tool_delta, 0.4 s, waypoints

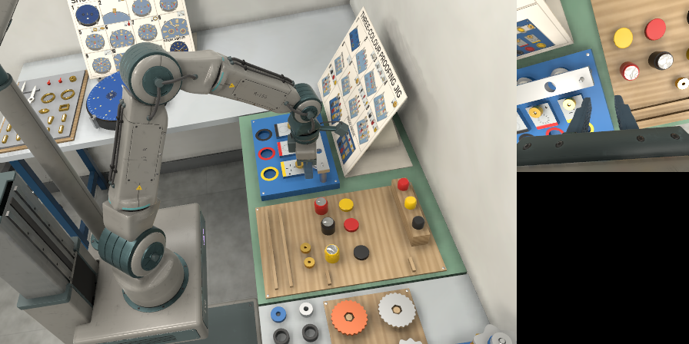R -1 929 799, 0 100 0, -7 0 -100, 35. Base. Camera 1037, -11 75 65, 99 14 0

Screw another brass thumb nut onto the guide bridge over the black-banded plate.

R493595514500500418500 B500500500
